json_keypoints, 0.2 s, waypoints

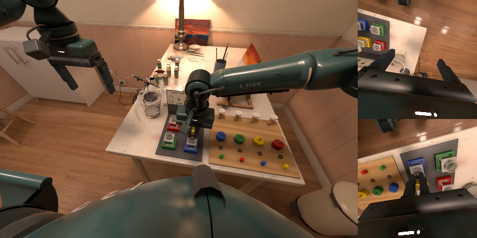R 393 8 98, 1 0 -100, 2 100 0, 11. L 390 314 270, 0 0 -100, 0 100 0, 110. Base. Camera 107 13 492, 66 11 -74, 16 -99 0
{"right": {"points": [392.3, 7.8, 217.6, 392.7, -7.8, 97.6, 393.3, 23.3, 97.6]}, "left": {"points": [389.7, 314.0, 390.4, 389.7, 378.9, 270.3, 389.7, 248.9, 270.4]}, "base": [0.0, 0.0, 0.000]}

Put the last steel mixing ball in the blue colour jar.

{"right": {"points": [392.3, 7.8, 213.6, 392.8, -6.4, 93.6, 393.2, 21.9, 93.6]}, "left": {"points": [389.8, 314.1, 390.4, 389.6, 379.0, 270.3, 389.8, 249.0, 270.4]}, "base": [0.0, -0.1, 0.000]}
